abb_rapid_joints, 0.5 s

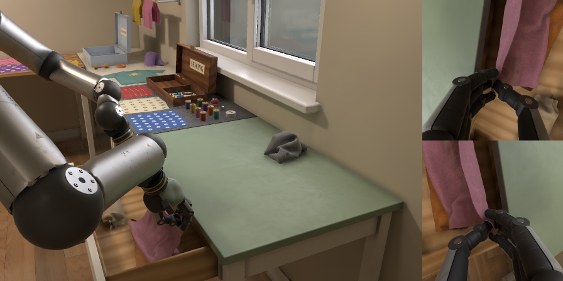R joints 34 46 -67 110 -42 -47 119, 489 -128 774, 42 22 -88, 91 -11 41, 0, tips 0 -9 146, 23 -3 145, 0 8 149, -23 -1 145. L joints 40 39 -75 109 -45 -51 127, 482 71 777, 41 -22 -88, -91 -10 -40, 0, tips 0 9 145, 23 0 145, 0 -8 149, -23 0 144. Torso joints 775. Base. Camera 235 -896 1327, 37 84 -39, 91 -41 -1
T_ROB_R: MoveAbsJ [34.0,46.3,-67.4,110.2,-41.6,-46.6,118.6], vmax, fine, tool0;
T_ROB_R: g_MoveTo 0.0;
T_ROB_R: Set_thumb [0.0,-8.7,146.1];
T_ROB_R: Set_index [23.0,-3.5,144.9];
T_ROB_R: Set_middle [0.0,8.4,148.8];
T_ROB_R: Set_ring [-23.0,-1.4,145.0];
T_ROB_L: MoveAbsJ [40.3,38.7,-74.8,108.8,-45.2,-51.4,127.1], vmax, fine, tool0;
T_ROB_L: g_MoveTo 0.0;
T_ROB_L: Set_thumb [0.0,8.8,145.1];
T_ROB_L: Set_index [23.0,0.3,144.8];
T_ROB_L: Set_middle [0.0,-7.7,149.1];
T_ROB_L: Set_ring [-23.0,-0.3,144.4];
Set_torso [774.6];
Set_base [0.0,0.0,0.0];

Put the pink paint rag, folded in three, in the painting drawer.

T_ROB_R: MoveAbsJ [32.0,45.3,-70.1,107.2,-34.2,-47.4,112.2], vmax, fine, tool0;
T_ROB_R: g_MoveTo 0.1;
T_ROB_R: Set_thumb [0.0,1.5,141.8];
T_ROB_R: Set_index [23.0,-3.8,144.7];
T_ROB_R: Set_middle [0.0,-1.7,144.8];
T_ROB_R: Set_ring [-23.0,-1.7,144.9];
T_ROB_L: MoveAbsJ [39.6,38.3,-79.1,106.1,-37.0,-51.9,121.7], vmax, fine, tool0;
T_ROB_L: g_MoveTo 0.1;
T_ROB_L: Set_thumb [0.0,0.0,141.1];
T_ROB_L: Set_index [23.0,0.8,144.7];
T_ROB_L: Set_middle [0.0,3.6,144.1];
Set_base [-0.2,0.0,0.0];
